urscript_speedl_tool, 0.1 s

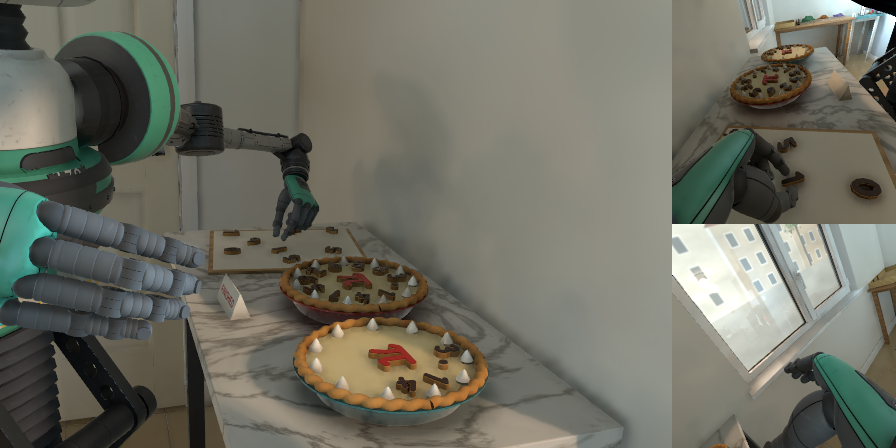R -134 146 446, 63 39 67, 75 -7 -66, 96, tips 15 -12 123, 21 106 124, 4 106 125, -13 107 122, -28 104 102. L -108 425 1459, -37 89 -28, -60 0 80, 7, tips 15 -31 124, 15 -63 125, 6 -43 74, -10 -40 66, -22 -39 60. Base. Camera 473, 1 27 96, 100 -3 0

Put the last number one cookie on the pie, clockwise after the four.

speedl(in_tool([0.000, 0.000, 0.000, 0.00, 0.00, 0.00]), a=5) # right
rq_move(0) # right
set_thumb([0.000, 0.000, 0.000]) # right
set_index([0.000, 0.000, 0.000]) # right
set_middle([0.000, 0.000, 0.000]) # right
set_ring([0.000, 0.000, 0.000]) # right
set_little([0.000, 0.000, 0.000]) # right
speedl(in_tool([0.000, 0.000, 0.000, 0.00, 0.00, 0.00]), a=5) # left
rq_move(238) # left
set_thumb([0.000, 0.000, 0.000]) # left
set_index([0.000, 0.000, 0.000]) # left
set_middle([0.000, 0.000, 0.000]) # left
set_ring([0.000, 0.000, 0.000]) # left
set_little([0.000, 0.000, 0.000]) # left
set_base([0.000, 0.000, 0.00])
